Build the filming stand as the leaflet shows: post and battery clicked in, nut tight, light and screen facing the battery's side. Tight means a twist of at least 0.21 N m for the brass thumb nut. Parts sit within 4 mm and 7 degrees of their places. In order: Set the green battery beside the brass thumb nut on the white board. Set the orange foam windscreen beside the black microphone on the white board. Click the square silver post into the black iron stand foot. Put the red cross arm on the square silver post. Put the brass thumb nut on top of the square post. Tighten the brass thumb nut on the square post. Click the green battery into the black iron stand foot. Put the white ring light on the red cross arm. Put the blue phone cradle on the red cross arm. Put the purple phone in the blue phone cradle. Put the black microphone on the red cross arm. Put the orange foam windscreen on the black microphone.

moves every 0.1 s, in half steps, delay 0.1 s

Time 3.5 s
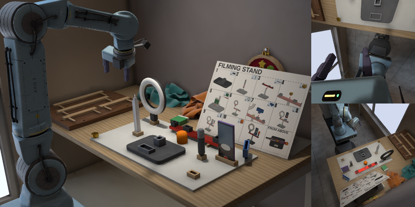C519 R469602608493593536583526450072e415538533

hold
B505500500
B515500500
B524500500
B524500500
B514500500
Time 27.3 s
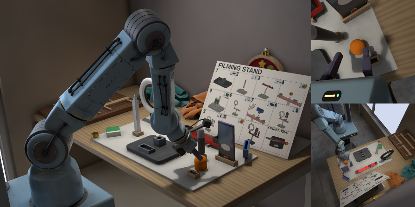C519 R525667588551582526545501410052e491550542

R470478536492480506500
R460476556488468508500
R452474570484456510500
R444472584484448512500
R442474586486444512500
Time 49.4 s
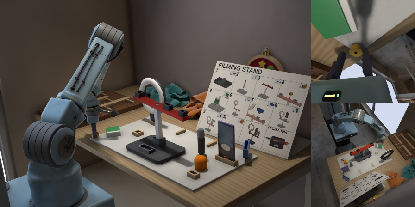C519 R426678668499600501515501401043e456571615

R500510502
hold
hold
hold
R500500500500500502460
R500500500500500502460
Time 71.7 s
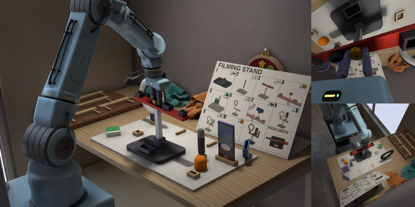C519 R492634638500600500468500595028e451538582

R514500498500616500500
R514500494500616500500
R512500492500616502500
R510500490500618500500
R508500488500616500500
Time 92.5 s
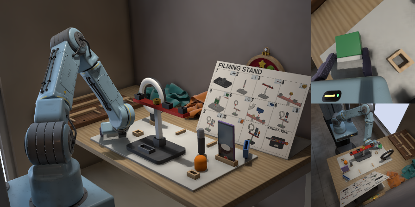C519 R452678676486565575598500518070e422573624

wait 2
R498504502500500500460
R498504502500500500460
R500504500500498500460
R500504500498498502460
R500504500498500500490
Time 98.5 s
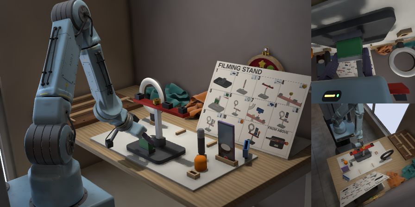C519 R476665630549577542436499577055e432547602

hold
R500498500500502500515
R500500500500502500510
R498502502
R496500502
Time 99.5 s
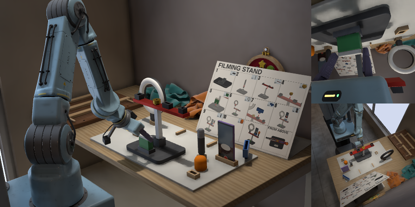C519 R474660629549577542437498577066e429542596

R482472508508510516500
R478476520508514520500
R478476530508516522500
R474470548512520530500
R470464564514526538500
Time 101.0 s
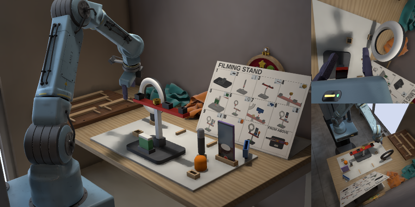C519 R470629679490590542540465584066e434543596

R562466562492536548500
R568470556492534544500
R570482548492528538500
R564494544492524532500
R550510532494516522500
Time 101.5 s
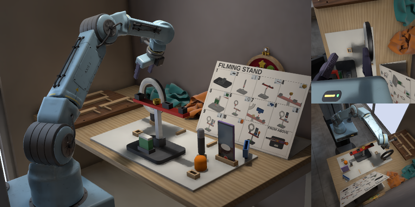C519 R488621696466585541574497567066e455565611

R528522520
R510518510
R502508504
R502504500
hold
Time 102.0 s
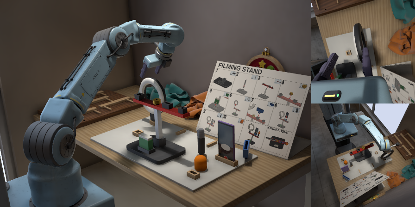C519 R491624699464584542576501565066e460572613

hold
hold
R498508502500500500470
R496516506
R492530508
R488540510
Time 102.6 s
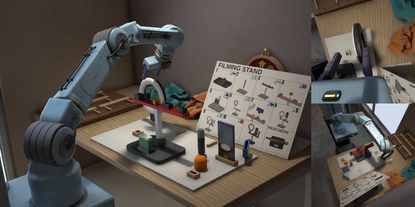C519 R490627700464583542576501565043e459573614

R486542512
R488538512
R490530508
R492520502
R494510500
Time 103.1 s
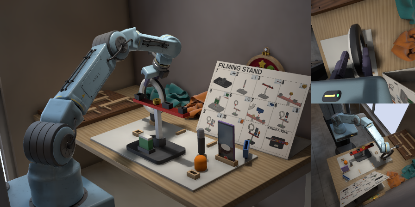C519 R487637702464584541576501565036e458576617

hold
hold
hold
R500498500500502500464
hold
R500500500
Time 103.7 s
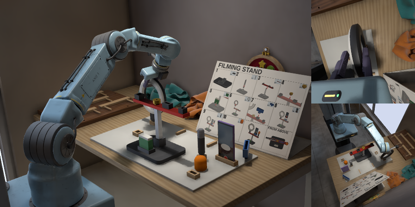C519 R487637702464583542577501564027e458576617

hold
hold
hold
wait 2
R500490500
R500476500
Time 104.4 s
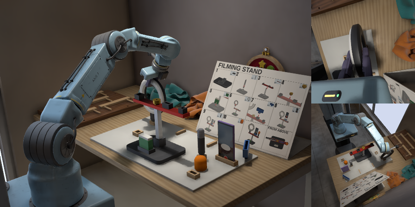C519 R487637702464583542577501564022e458576617

R498454492
R494438482
R492428464500498502500
R490422448
R494420440
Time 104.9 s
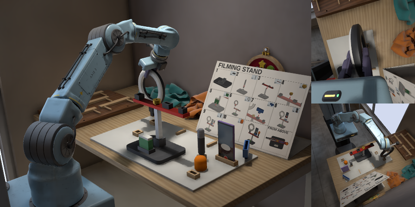C519 R486622696464583542576501564022e455564610

R494418440
R494420440
R494420440
R494420438
R492422436
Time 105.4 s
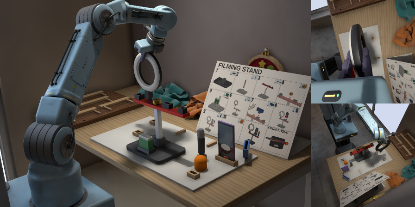C519 R484603682463583542576501565022e451550599

R488426432498498500500
R482434432
R474448432
R470468436
R476490454
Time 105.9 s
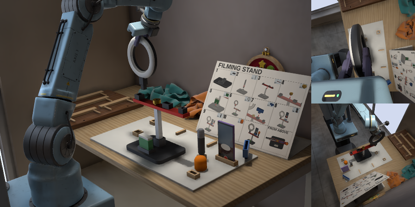C519 R479584662463583541576501565022e442534579

R486506474
R494508490
hold
hold
hold
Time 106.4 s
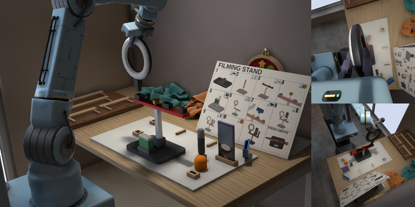C519 R476584657463584541576502565022e440532576

hold
R500510502
R498520502502498498500
R498524500
R500522498
R500522500
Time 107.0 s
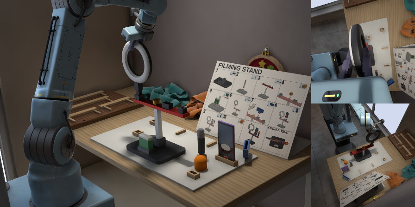C519 R476588657464584541575500566022e440532577

R500524502
R500514500
hold
hold
hold
R500500502500500500514
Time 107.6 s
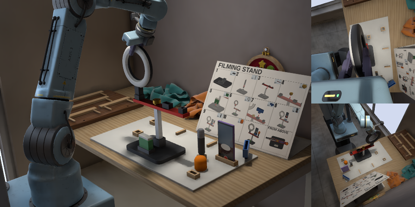C519 R476592657464584541575500566022e441532577

R500498502500500500510
R502498502
R504498502
R506488498
R510474494
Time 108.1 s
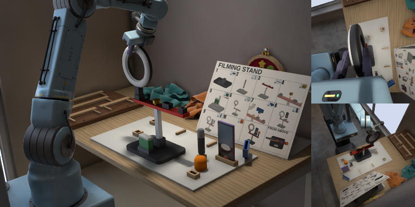C519 R477591658463584541575501566032e441533578

R516450484
R528438474500502500500
R550462460496508500500
R572504452492514500500
R582538452490518500500
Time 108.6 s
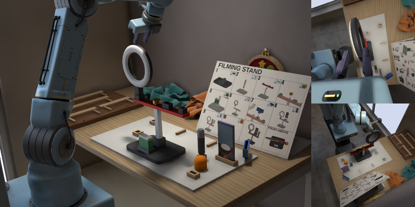C519 R488582649466585541579502561032e444532574

R582554456490520500500e528514514
R582562460490522498500e528518520
R582566464490524498500
R580568466490524498500
R578570468490522498500
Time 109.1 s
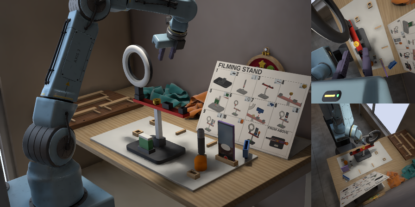C519 R510598638475589539590506544032e453537579

R576572470490524498500
R576570470492524498500
R576572472492524498500
R578574472492524498500
R576576472492524496500
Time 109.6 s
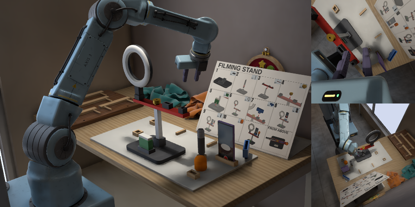C519 R531618631484592536597508522032e466547585

R574574472494526496500
R574572474494526496500
R576574474494526496500
R576576474496528496500
R574572472496528496500
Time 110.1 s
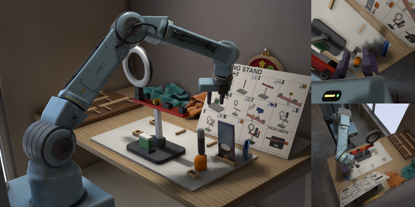C519 R551638623495594533600506497032e479561590

R576572470496528496500
R574574470496530496500
R568570470498530496500
R558560474498528494500
R542546480500522496500
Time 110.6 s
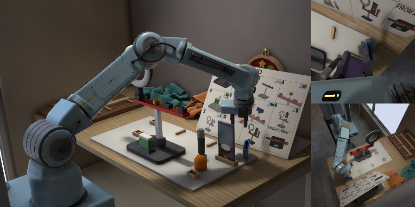C519 R570657615507595529596502471032e491578591

R524530490500514496500
R510512494
hold
hold
R498500502
hold
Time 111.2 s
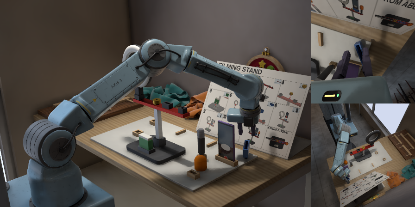C519 R573661613510595529594501465032e493581592

hold
hold
R500508500500498500500
R498516502500494500500
R496532504500490502500
R494542504500488502500
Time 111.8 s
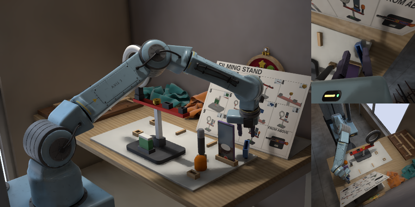C519 R573663614509595529595501468032e494583591

R496546504500490500500
R498540502
R496532500
R496522500
hold
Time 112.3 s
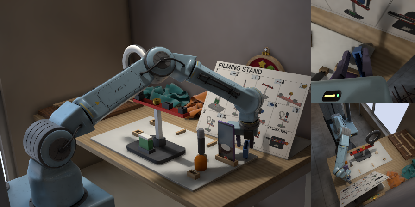C519 R572674614507595530596501473032e496587592

R500504500
hold
hold
R500500500500500500468
hold
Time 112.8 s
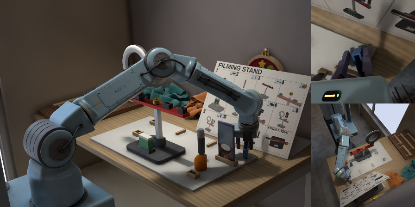C519 R572675615507595530596501473031e496588592

hold
hold
hold
hold
hold
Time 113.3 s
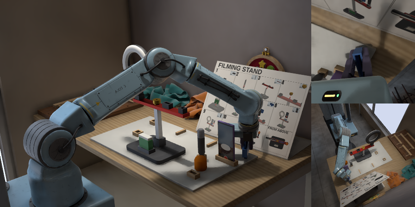C519 R572675615507595530596501473016e496588592

hold
R500488500
R498474504500498500500
R488454524500494500500
R476444544500486500500e474474518
R466444548500464500500
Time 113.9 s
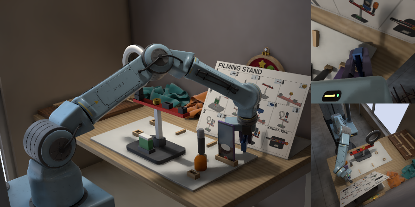C519 R569666619506595530598501478016e493583594

R464452542500444500500
R464456532500434500500
R462462526500434502500
R462464518500434502500
R462466512500434500500
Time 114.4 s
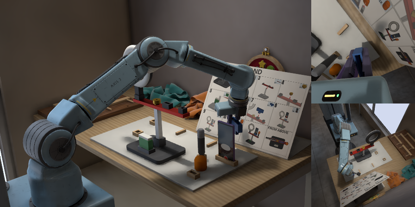C519 R559655628488595528594501535016e491578591

R460464510500432500500
R458466508500432500500
R460468502500434500500
R460468498500434500500
R460468496498432500500
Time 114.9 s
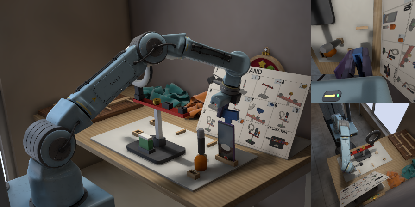C519 R548645629474595517554500584016e490572589

R460470496498434500500
R458470494500434502500
R458470490500432502500
R460472488500434500500
R460472488500434500500
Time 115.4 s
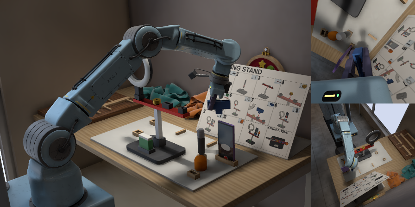C519 R537637627469595498495500600016e485566588

R460470488498432500500
R460470486498432500500
R460472486500434500500
R462474484500434500500
R462474486500434500500
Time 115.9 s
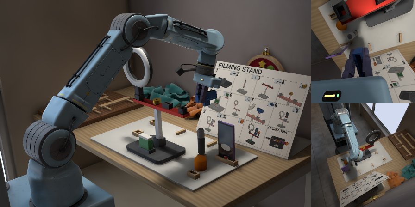C519 R526630623476595480436500577016e476555586

R462476486500434500500
R464476484500434500500
R464476486500434500500
R464478488498432500500
R464480488498434500500
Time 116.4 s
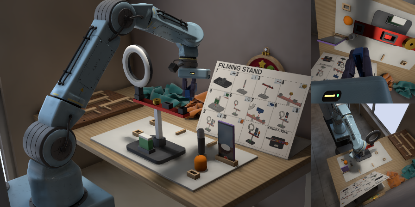C519 R516623619492595470403500524016e466545581

R466482490500436500500
R468484490500434500500
R470490492500434500500
R474494494500436500500
R480500496502440500500
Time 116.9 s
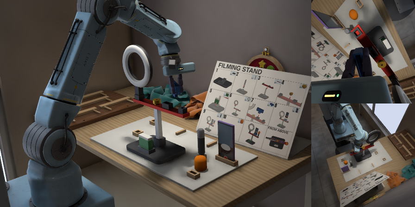C519 R508620617510595470405500469016e458537575

R484508496500446500500
R490510498500460500500
R496508500500474500500
hold
R500502500
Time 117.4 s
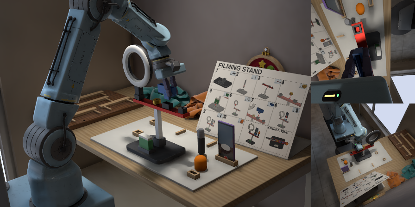C519 R505622616520595476424500435016e454533570

hold
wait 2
R500508500500498500500
R500514500
R500518500500498500500
R500518500
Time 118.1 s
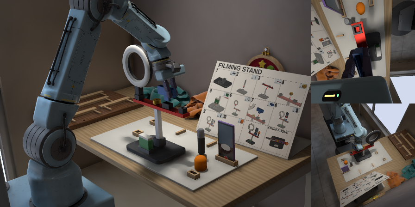C519 R505624616520595477425500434016e454534571

R500520500
R500522500
R500522500
R500516500
hold
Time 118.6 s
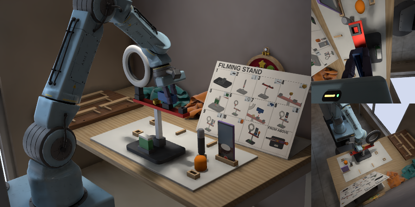C519 R505629616520595477425500434016e456535573

hold
R500504502
R500504502500500500514
R500502500500498500510
hold
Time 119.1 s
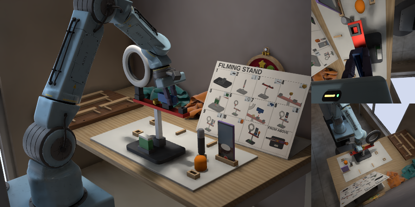C519 R505630616520595477425500434020e456535573

R498498498
R498496498
R496490500
R496482502
R496474504
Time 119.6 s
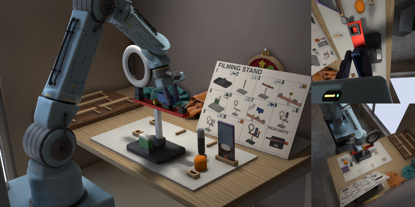C519 R505628616520595477425500433026e455534572

R496468504
R500468504498502498500
R506472502
R516478498498500498500
R526486492498500498500
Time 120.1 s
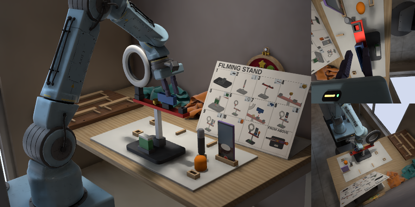C519 R505621617521595476425500434026e453533570

R530494490496500498500
R532500490496500496500
R542506486496502496500
R556512480496502496500
R574522474494500494500
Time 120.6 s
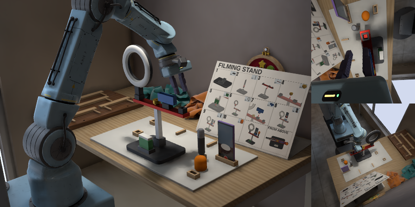C519 R515620614524593473424500435026e458536571

R586530472494500494500
R590540468492502494500
R588546466492502494500
R578552470494500494500
R564552474494500494500
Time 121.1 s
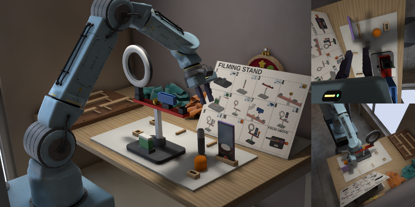C519 R538630606528590466424500435026e471545576

R542542480496500494500
R522528490
R506514496
hold
hold
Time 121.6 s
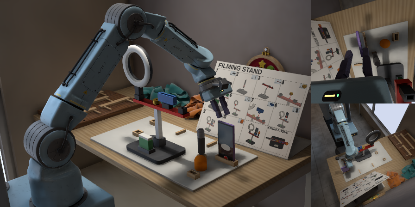C519 R546638602531588464424500435026e476549577

R500500500
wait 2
R502506498500500500496
R504516496
R508530492
R512540492
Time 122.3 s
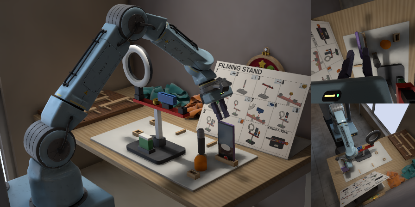C519 R547642601531588464424500435022e477551578

R512542490
R512538492
R510528494500500498500
R508520498
R502510500
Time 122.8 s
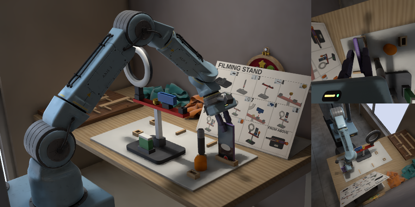C519 R550651599531588464424501435022e482555580

hold
hold
hold
R500500500500500500478
hold
hold
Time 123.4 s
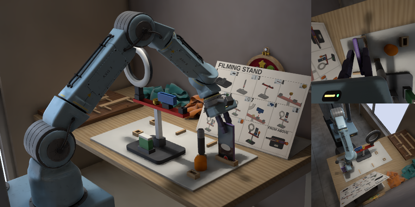C519 R550651599531588464424501435015e482556580

hold
hold
hold
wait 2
R500488500
R500474502
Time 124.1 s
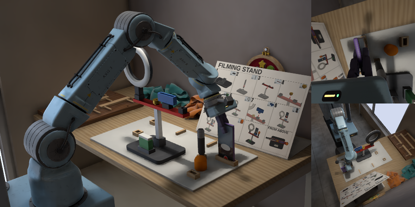C519 R550651599531588464424501435007e481555580

R494456508
R486442518
R474432536
R464426546
R456424550
